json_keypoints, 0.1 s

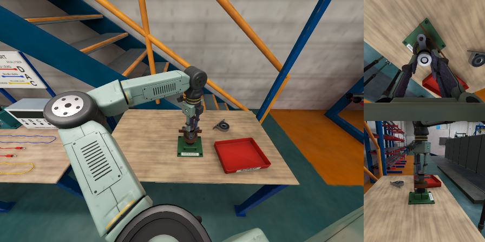R 623 -216 173, 0 0 -100, 48 -88 0, 31. Base. Camera 234 -28 601, 69 -25 -68, -34 -94 0
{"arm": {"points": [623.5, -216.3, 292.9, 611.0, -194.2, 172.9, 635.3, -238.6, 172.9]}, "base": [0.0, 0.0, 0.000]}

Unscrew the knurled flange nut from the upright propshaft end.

{"arm": {"points": [623.4, -216.5, 293.8, 605.4, -205.5, 173.9, 641.0, -227.1, 173.8]}, "base": [0.1, 0.0, 0.000]}
